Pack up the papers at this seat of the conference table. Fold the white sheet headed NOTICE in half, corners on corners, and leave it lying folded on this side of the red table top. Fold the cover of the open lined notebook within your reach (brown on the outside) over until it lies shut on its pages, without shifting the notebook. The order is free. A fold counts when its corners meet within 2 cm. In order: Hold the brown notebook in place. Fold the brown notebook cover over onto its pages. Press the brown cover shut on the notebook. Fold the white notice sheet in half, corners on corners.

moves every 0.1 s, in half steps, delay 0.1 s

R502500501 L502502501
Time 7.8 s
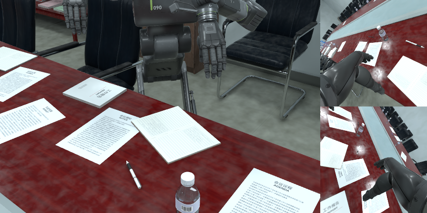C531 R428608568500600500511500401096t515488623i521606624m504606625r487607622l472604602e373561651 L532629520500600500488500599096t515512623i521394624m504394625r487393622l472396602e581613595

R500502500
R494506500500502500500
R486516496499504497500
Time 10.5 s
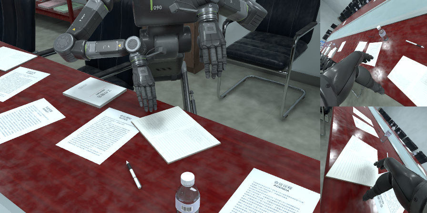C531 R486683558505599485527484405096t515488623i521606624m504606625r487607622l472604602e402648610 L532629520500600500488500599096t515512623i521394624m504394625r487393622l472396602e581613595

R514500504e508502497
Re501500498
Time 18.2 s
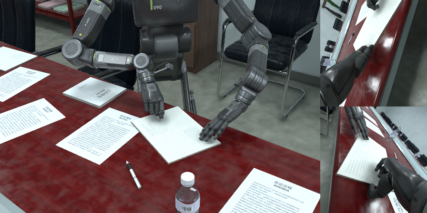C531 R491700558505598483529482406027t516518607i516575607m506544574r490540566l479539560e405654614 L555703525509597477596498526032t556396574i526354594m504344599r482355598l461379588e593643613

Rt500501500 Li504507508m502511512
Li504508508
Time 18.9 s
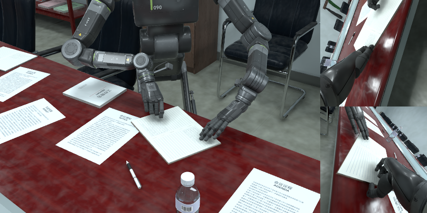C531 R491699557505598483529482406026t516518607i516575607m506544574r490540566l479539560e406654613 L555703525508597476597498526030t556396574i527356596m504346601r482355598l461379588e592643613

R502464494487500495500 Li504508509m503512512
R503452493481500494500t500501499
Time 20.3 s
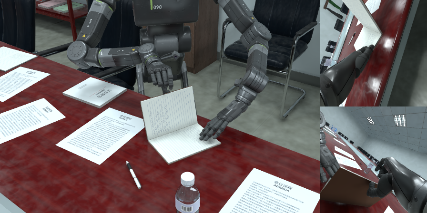C531 R504662535522567430519426435026t517519606i516575607m506544574r490540566l479539560e414656611 L555703525508597476596499526029t556396574i527356596m505346602r482355598l461379588e592643613

L508528508i504509509
R501502498t499500500
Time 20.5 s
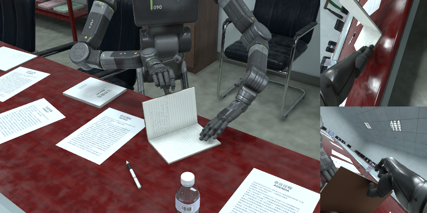C531 R505662533523564427519423439027t517518606i516575607m506544574r490540566l479539560e415657611 L555702525508597476596499526029t556396574i527357596m505346602r482355598l461379588e592643613

hold
Li504510510
hold
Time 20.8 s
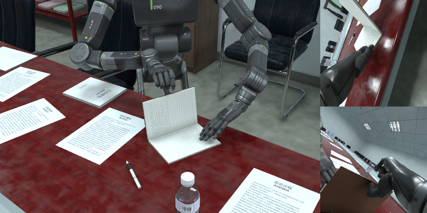C531 R505662533523564426518423439027t516518606i516575607m506544574r490540566l479539560e415657611 L555702525508597476596499526029t556396574i527357597m505347602r482355598l461379588e592643613

R501504498
Li503509509m502512511l500498497
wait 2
R501504498502502501500 L503486508l499498497
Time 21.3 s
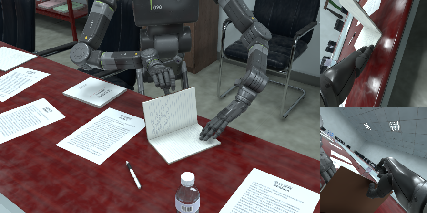C531 R505662533523564426518423439027t516518606i516575607m506544574r490540566l479539560e415657611 L555702525508597476596499526029t556396574i527357597m504347602r482355598l461379588e592643613

R500504496 L500442506
R502500494 L506416502
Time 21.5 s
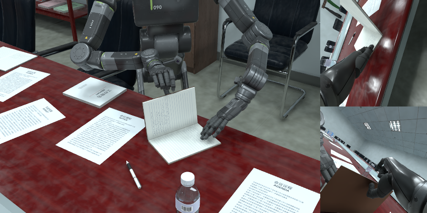C531 R505662532522564427518423438027t516518606i516575607m506544574r490540566l479539560e415657611 L555697526511597478596495526020t556396574i530364605m506357612r482355598l461379588e595641613

R505498493 L509406504i498495496m499495496
R507498490 L505412524i497492492m498491492
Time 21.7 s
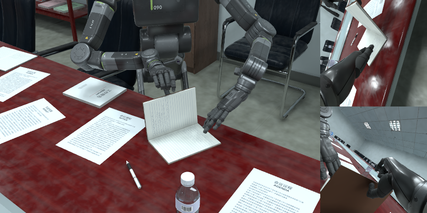C531 R505662532522564427518423438027t516518606i516575607m506544574r490540566l479539560e416657610 L556687526514597478596492526021t556396574i530364604m506357612r482355598l460379588e598637613

R507500488 L493418543i497493493m498491491
R507500488 L485440550m499494494
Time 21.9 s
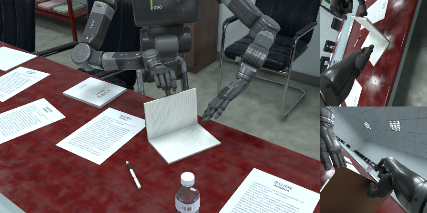C531 R506662530522564427518423438027t516518606i516575607m506544574r490540566l479539560e417657609 L556678530514597478596492526027t556396574i527358598m505350605r482355598l460379588e602634615

R508500486e508492486 L482456542e531484515
R509500484 L486476529
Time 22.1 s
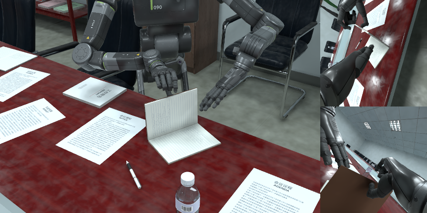C531 R507661528522564427518423438027t516518606i516575607m506544574r490540566l479539560e418656608 L554673535514597478596492526029t556396574i527357597m504346602r482355598l460379588e606633617

R509500484 L493488512
R510502482 L498498506
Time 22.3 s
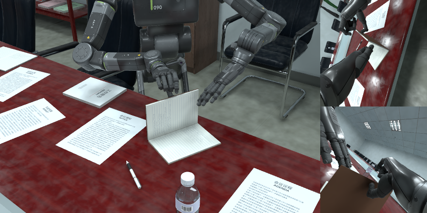C531 R508661527522564427518423438027t516518606i516575607m506544574r490540566l479539560e419656607 L553671537514597478596491526029t556396574i527356597m504346602r482355598l460379588e607632617

R510502482
R507502490 L505506493
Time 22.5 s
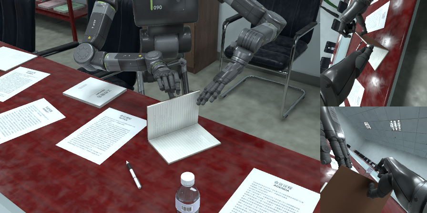C531 R509662524522564427518424438027t516518606i516575607m506544574r490540566l479539560e421656606 L553671537514597479596492526029t556396574i527356597m504346602r482355598l460379588e607632617

R499500502 L510510482
R485502524 L517520475498494506500
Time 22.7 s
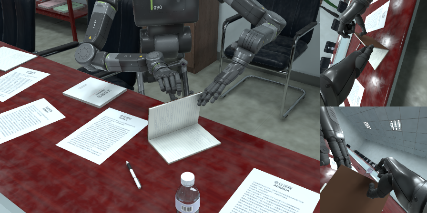C531 R509661524522564427518423438027t516518606i516575607m506544574r490540566l479539560e421656606 L554672535514597479596491526029t556396574i527357597m504346602r482355598l460379588e606632616

R470502546502500501500 L524534469497488512500
R451504555509506499500 L528550464496484516500
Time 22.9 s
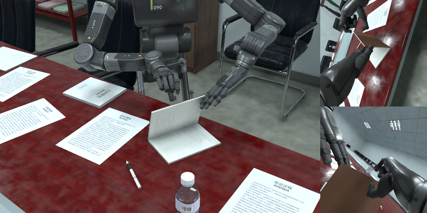C531 R506662529522565427518424438027t516518606i516575607m506544574r490540566l479539560e417656609 L557676532511597479595496530029t556396574i527357597m504346602r482355598l460379588e605634616

R435504551516514498500e452498527 L527560462493482517500
R431508534520520498500e460492518 L527574466491482516500
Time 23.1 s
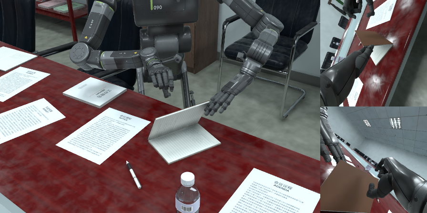C531 R499662535519569430515427433027t516518606i516575607m506544574r490540566l479539560e412656612 L559682527506597477593502536029t556396574i526357597m504346602r482355598l460379588e604637617

R432508517523524497500e472492510 L525580472491482516500
R436508503526526496500e483492504 L519580480492482514500i500499499
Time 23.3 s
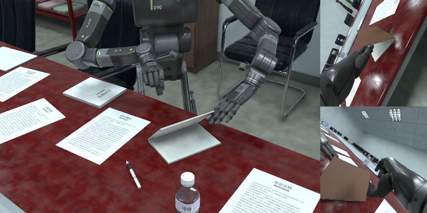C531 R492663537514574434508433426027t516518606i516575607m506544574r490540566l479539560e409655613 L562690524502597475590509543029t556396574i526357597m504346602r482355598l460379588e601641618

R438508498528526496500 L514576488491484511500i500500499
R440506494525524498500 L513566495492488509500i500501500
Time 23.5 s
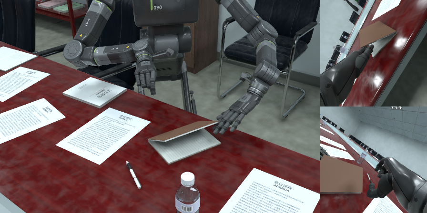C531 R485664537510580441499441419027t516518606i516575607m506544574r490540566l479539560e407655613 L564698522499596472587514548029t556396574i526356597m504346602r482355598l460379588e599645619

R442506493525524498500 L510556502493492506500i501500499
R442506493525526498500 L509536504497496503500i501499499
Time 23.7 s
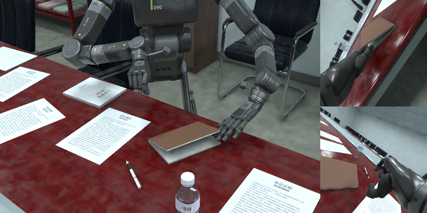C531 R479665536506585448491448415027t516518606i516575607m506544574r490540566l479539560e406654613 L565704522498595470585518550029t556396574i526358597m504346602r482355598l460379588e597648621

R443508491526526496500e493486491 L508520506
R441508490528524496500 L508506506
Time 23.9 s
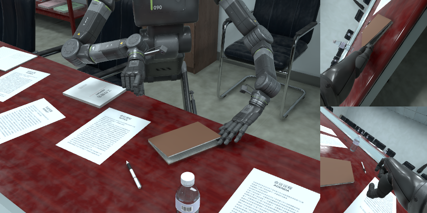C531 R472666536503590456482457412027t516518606i516575607m506544574r490540566l479539560e406653612 L566706522497595470584518551029t556396574i527357597m504346602r482355598l460379588e597649621

R441508490527524498500 L508504508
R443508491525524498500 L510504507
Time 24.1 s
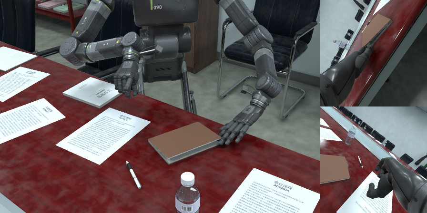C531 R466667535500594465474466410027t516518606i516575607m506544574r490540566l479539560e405651611 L567707523497595470584518550029t556396574i527356596m504346602r482355598l460379588e597649622

R444508489525524498500 L512506507
R442508488525524498500 L512504507
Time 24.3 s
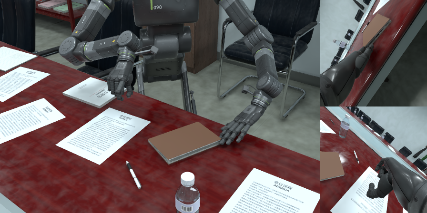C531 R460667534499597474465475410027t516518606i516575607m506544574r490540566l479539560e405650611 L568707523497595470584518551029t556396574i527357597m504346602r482355598l460379588e598649622

R442508488525524498500 L513500510
R439508490526526496500 L523490516
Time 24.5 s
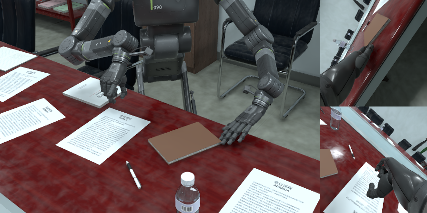C531 R453668533498599483457484411027t516518606i516575607m506544574r490540566l479539560e405649610 L569707524497595470584518550029t556396574i527357597m504346602r482355598l460379588e599649623

R443508491525524498500 L532476522
R456506492520520498500 L538450527
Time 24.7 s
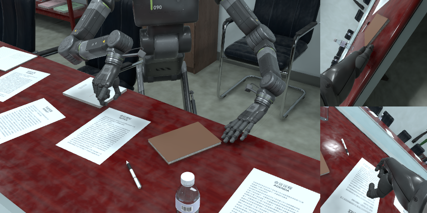C531 R447669533499600493449493415027t516518606i516575607m506544574r490540566l479539560e405648608 L573705526497595470584518550029t556396574i527357597m504346602r482355598l460379588e602648626

R467504495513514499500e498486488 L540434530
R482502497507508499500 L526454520
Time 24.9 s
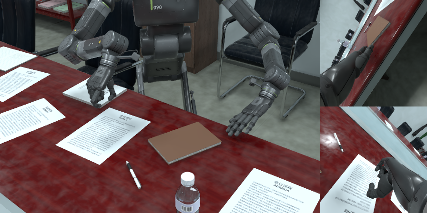C531 R444670532500600498444498417027t516518606i516575607m506544574r490540566l479539560e405647607 L577698529497595470584518551029t556396574i527357597m504346602r482355598l460379588e608646630

L509484508
hold
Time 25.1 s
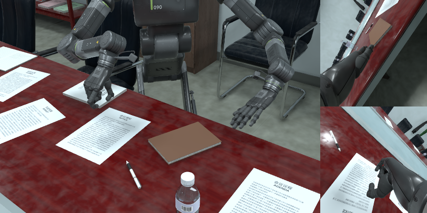C531 R443670532500600500443500418027t516518606i516575607m506544574r490540566l479539560e404646607 L578695530497595470584518550029t556396574i527357597m504346602r482355598l460379588e609645631

hold
hold
hold
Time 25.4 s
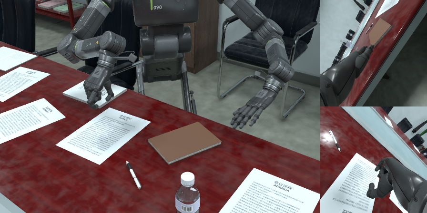C531 R443670532500600500443500418027t516518606i516575607m506544574r490540566l479539560e404646607 L578695530497595470584518550029t556396574i527357597m504346602r482355598l460379588e609645630

R499500502
R498500504
hold
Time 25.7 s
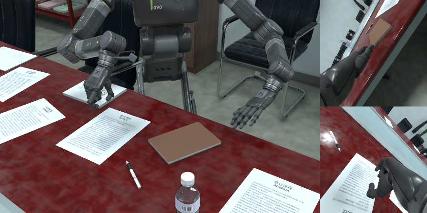C531 R443670532500600500443500418027t516518606i516575607m506544574r490540566l479539560e404646607 L578695530497595470584518551029t556396574i527357597m504346602r482355598l460379588e609645630

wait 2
Rt500500501i500501502m500499501
Rt501496508i500507510m499500512r500499505l500500501
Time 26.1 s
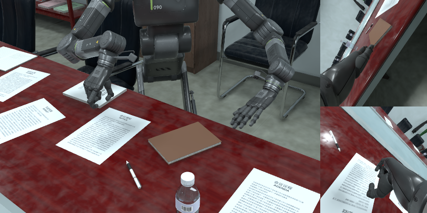C531 R442670532500600500443500418027t516518607i516576608m506544574r490540566l479539560e404646607 L578695530497595470584518551029t556396574i527357597m504346602r482355598l460379588e609645630

Rt502487515i501519516m498509532r499502527l501498514
Rt499476515i502524513m498538546r497528550l499509537
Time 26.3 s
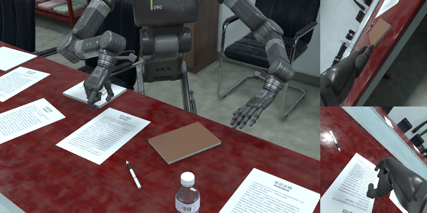C531 R442670532500600500443500418037t517513615i516585619m506544590r490538576l480537564e404646607 L578695530497595470584518551029t556396574i527357597m504346602r482355598l460379588e609645630

Rt500476508i505517506m498559536r496561547l493541546
Rt499485501m500551516r499559525l491562527
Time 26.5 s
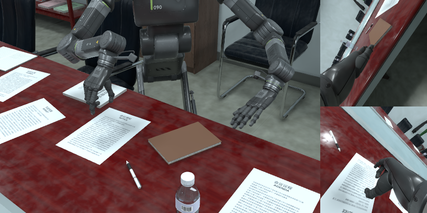C531 R442670532500600500443500418081t516494624i518602625m504579624r487567618l477550600e404646607 L578695530497595470584518550029t556396574i527357597m504346602r482355598l460379588e609645630

Rt499493499i503504500m500524501r501533504l495550504
Ri501503499m500509499r501514498
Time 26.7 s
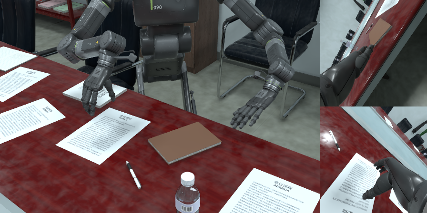C531 R442670532500600500443500418096t516489623i521604625m504603626r488600623l471595607e404646607 L578695530497595470584518550029t556396574i527357597m504346602r482355598l460379588e609645630

Rr500507499l501509495
hold
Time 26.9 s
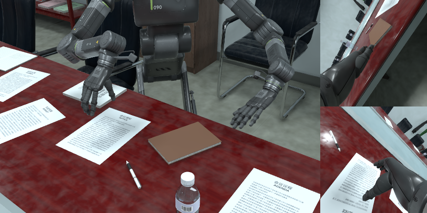C531 R442670532500600500443500418096t515488623i521602625m504606625r488605622l473598606e404646607 L578695530497595470584518550029t556396574i527357597m504346602r482355598l460379588e609645630

R501512503
R499530502l499505497
